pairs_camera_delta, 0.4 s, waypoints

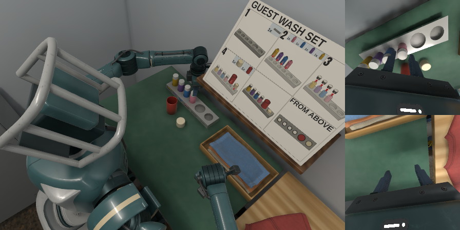R 131 270 820, 9 49 86, 61 66 -44, 64. L 106 -119 1115, -3 59 81, 3 81 -59, 35. Base. Camera 939, 4 -59 -81

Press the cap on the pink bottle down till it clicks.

L: position x=+0 y=-2 z=-2 grip=-11 | base forward=+0 left=+0 turn_left=+0.0
